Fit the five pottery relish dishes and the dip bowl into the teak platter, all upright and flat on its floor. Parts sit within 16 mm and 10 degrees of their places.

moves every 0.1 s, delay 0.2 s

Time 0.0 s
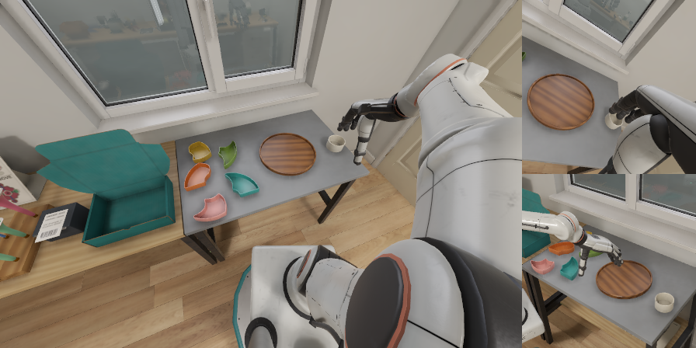C553 R580603363500600500498500600136t521485675i530648677m506649678r482650673l460647646e531531243

hold
B505500500
B518500500
B533500500
B539500500
R500501502 B536500500
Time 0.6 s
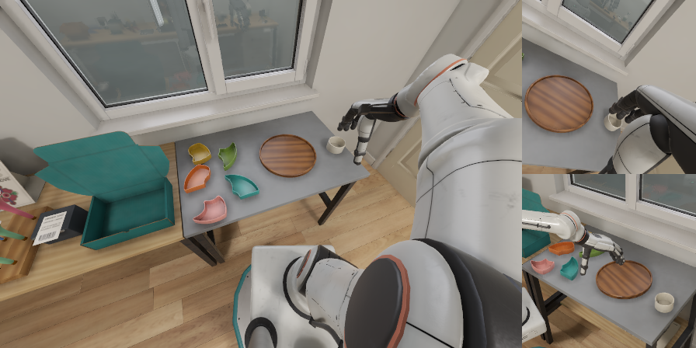C553 R580603364500600501498499600136t521484675i530648677m506649678r482650673l460647646e530531244

B522500500
hold
hold
hold
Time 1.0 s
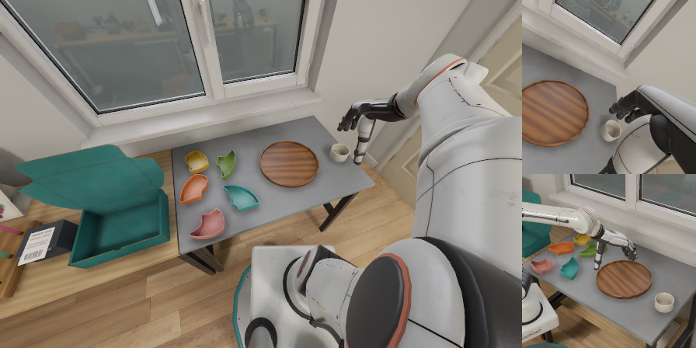C553 R580603363500600499498501600136t521484675i530649677m506649678r482650673l460647646e531531242

hold
hold
hold
hold
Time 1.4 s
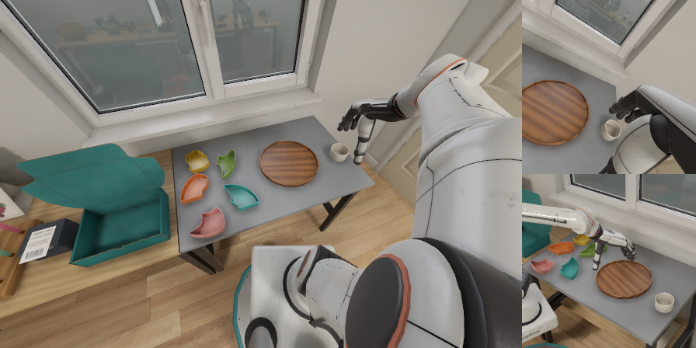C553 R580603363500600500498500600136t521484675i530649677m506649678r482650673l460647646e531531243

hold
Rr500499500
Ri502500500m501500500r500474501l501492504
Ri503500500m502500500r501432485l504456509
Ri503500500m503500500r503412443l509416484
Rr503439428l509419444
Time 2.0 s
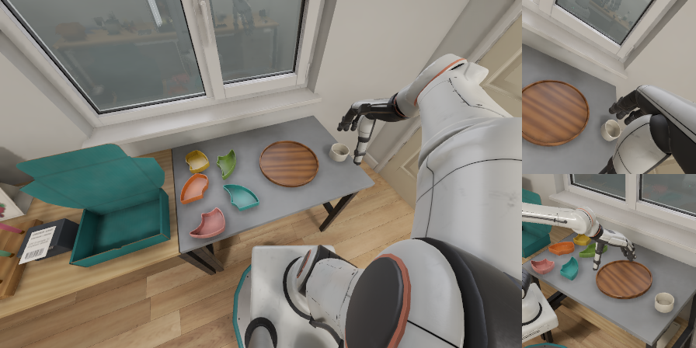C553 R580603363500600500498500600136t521484675i532648677m507649678r482619673l461633652e531531243

Rr503475444l506457435
Rr501497478l501493459
Rr500499496l500502484
R499500500t500502501i500495501m500498500r500501493l501500493
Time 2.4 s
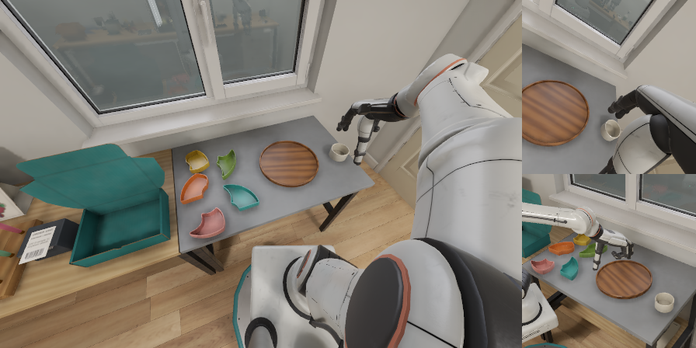C553 R580603363500600500498500600136t521484675i533648677m509649678r486556600l469555591e531531243

R492500502500501500500t500507501i500492501m500492500r500501494
R484501504500503500500t500510502m500489500
R472503507500504500500t500507501i501495500m500495500
R462505509500505500500m500496500
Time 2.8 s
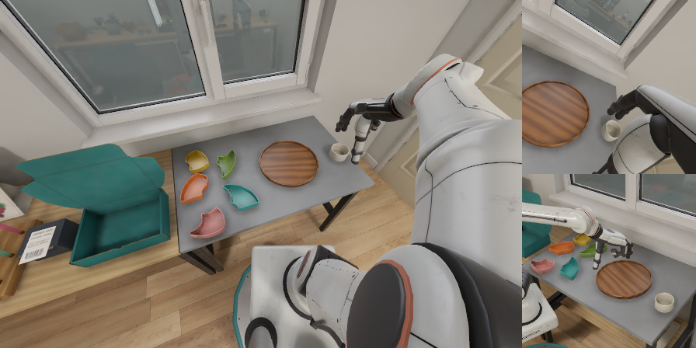C553 R575604364500600500501500600127t521491677i533640678m509640678r486557594l470555584e531531241

R459508510500506500500
R459511510501506500500
R462512510501506500500
R463514509501506501500t500500499
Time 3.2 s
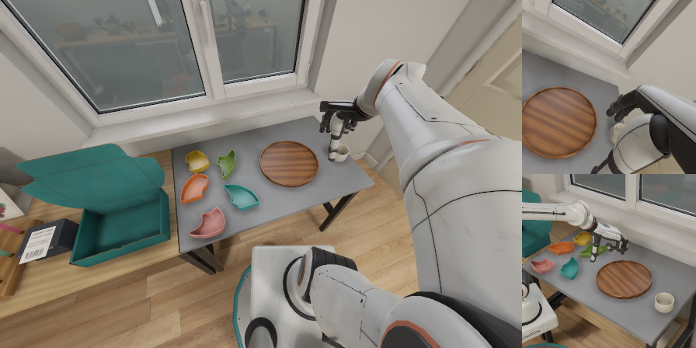C553 R557608369501600500510500599123t522494677i534638678m509638678r486557594l470555584e536533235

R463516509500505501500t500501500i500498500m500498500r500500499
R463518509500505501500t500501500i499500500m501500500
R463519510501506501500
R464520509501506501500i500501500m500501500
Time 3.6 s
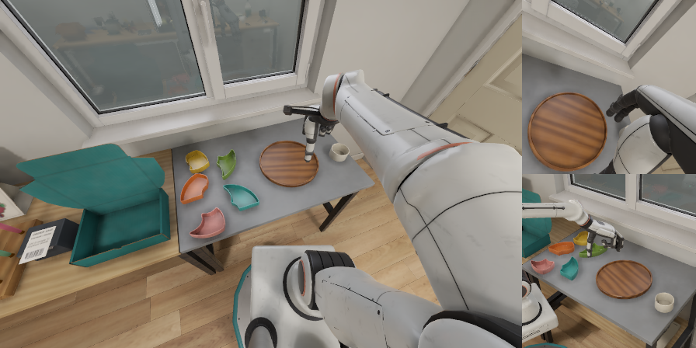C553 R543614372501600499518500598121t522494677i534637678m509637678r486557594l470555584e543532237

R461523509500506501500
R460524510500506501500
R459526511501506501500
R457528511501506501500
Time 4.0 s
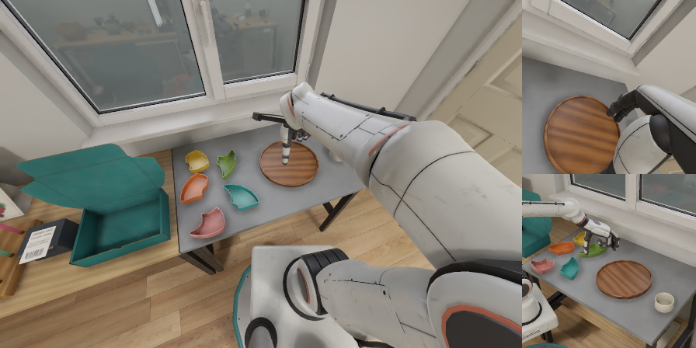C553 R526624377501600500527500596122t522495677i534638678m509638678r486557594l470555584e546529248

R456528511500507501500
R455528512500507501500
R456528511501507501500
R457528511501506501500
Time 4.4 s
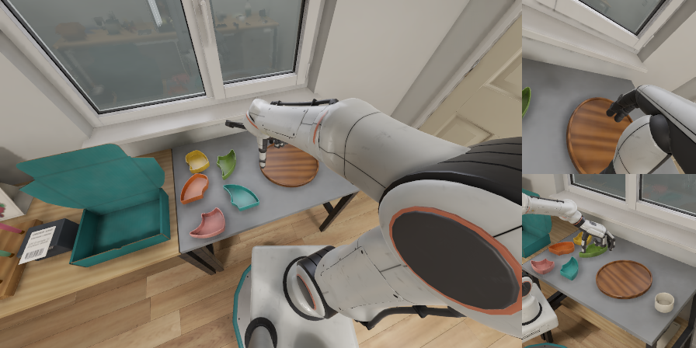C553 R506636382501600500537500593122t521495677i534638678m509638678r486557594l470555584e541528266

R456527511500506501500
R455526512500507501500
R455524511501507501500
R454523511501506501500
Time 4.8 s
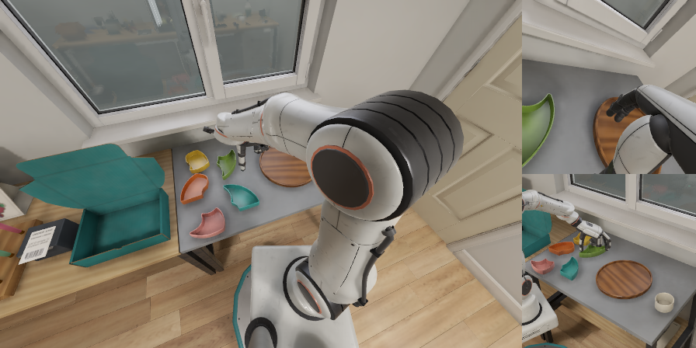C553 R486649387501600500547500588122t521495677i534638678m509638678r486557594l470555584e527532283

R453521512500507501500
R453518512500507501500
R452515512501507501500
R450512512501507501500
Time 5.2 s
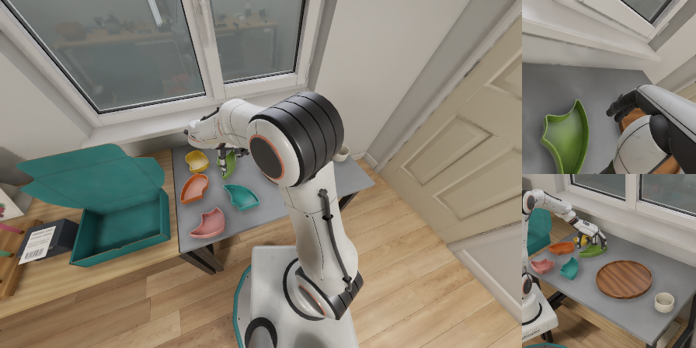C553 R462660392501600500558500582122t521495677i534638678m509638678r486557594l470555584e511542296

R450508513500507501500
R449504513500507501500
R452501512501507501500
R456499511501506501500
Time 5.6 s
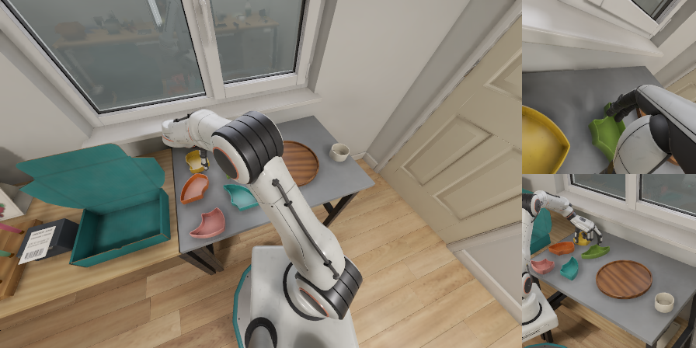C553 R442663397501600500566499575122t521495677i534638678m509638678r486557594l470555584e494558306

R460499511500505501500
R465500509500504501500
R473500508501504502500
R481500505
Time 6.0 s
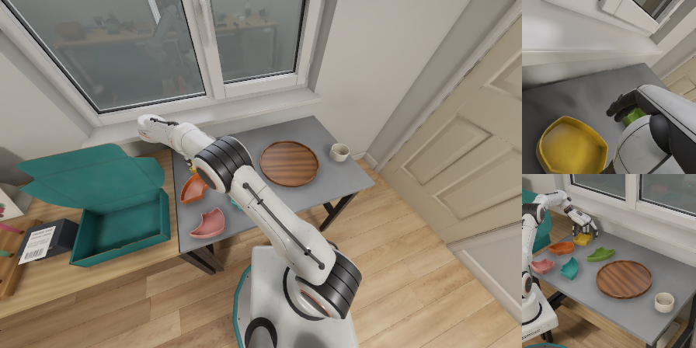C553 R424664402502600499572499569122t521495677i534638678m509638678r486557594l470555584e482577312

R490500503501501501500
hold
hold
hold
